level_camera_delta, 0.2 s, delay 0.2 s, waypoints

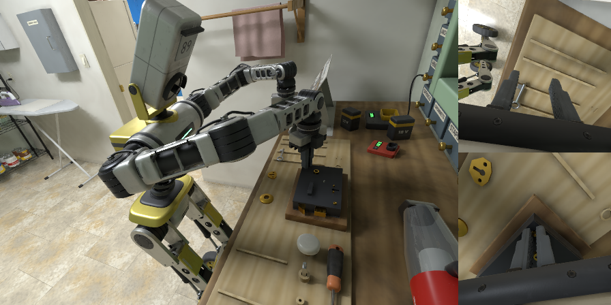R 190 457 627, 0 100 0, 85 0 53, 7. L 176 428 876, 0 100 0, 98 0 -22, 45. Base. Camera 539, -7 52 85, 99 14 0

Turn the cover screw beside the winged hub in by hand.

R501499500500605500493 L500500500 B500500500
